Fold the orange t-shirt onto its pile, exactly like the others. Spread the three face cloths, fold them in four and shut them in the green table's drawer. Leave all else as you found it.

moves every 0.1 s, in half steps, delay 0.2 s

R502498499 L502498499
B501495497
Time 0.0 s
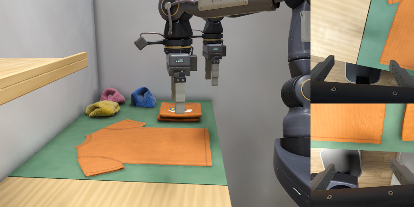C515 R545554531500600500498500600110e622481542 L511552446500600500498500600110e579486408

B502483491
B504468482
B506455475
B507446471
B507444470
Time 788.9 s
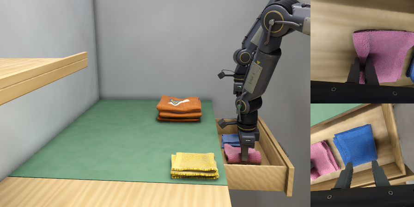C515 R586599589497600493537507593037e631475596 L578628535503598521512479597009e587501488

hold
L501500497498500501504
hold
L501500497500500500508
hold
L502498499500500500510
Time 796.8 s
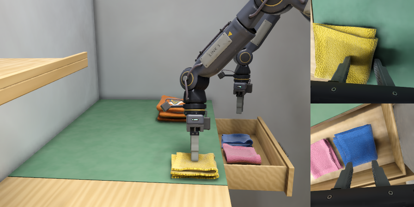C515 R586599589497600493537507593037e631475596 L525601475497596472508528596046e574487466

L501500497
L501502497
L501504497
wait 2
L503502497
L503504497
L502504495500500500495
hold
L501504493499500498490
hold
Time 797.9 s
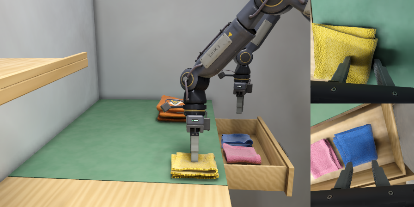C515 R586599589497600493537507593037e631475596 L525601475497596473508527596046e574487466

L501502493500500500490
hold
L502502495500500500494
hold
L502502495500500500495
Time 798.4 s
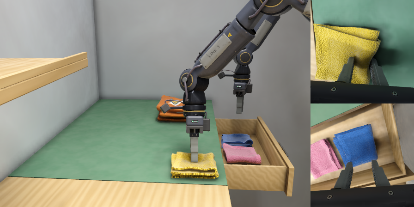C515 R586599589497600493537507593037e631475596 L525601474498596473508527596031e573487465

hold
L502504495501500502493
L502504495
L503504497502500499492
L502504495
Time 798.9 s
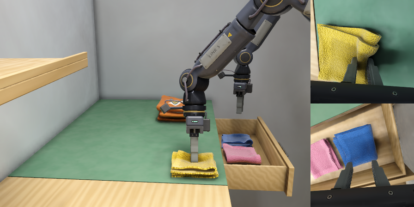C515 R586599589497600493537507593037e631475596 L525601473497596472508528596018e573487465

L503502497502500499492
L502502495
L502504495500500500493
L502504495500500500493
L502504495502500499493
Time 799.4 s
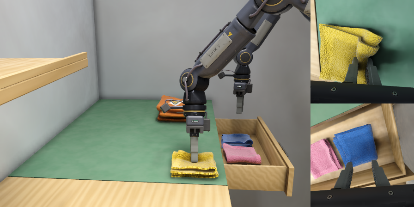C515 R586599589497600493537507593037e631475596 L525601472498596472508528596015e573487465

hold
hold
L503504497
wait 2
L503494497496500502500
L504484498492500501500
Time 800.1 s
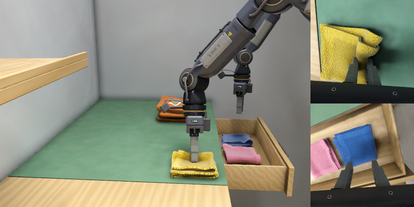C515 R586599589497600493537507593037e631475596 L525601472498596472508528596014e573487464

L504476500490502502500
L505470502490502502500
L504464500487502501500
L504464500486502502500
L505464502487500501500
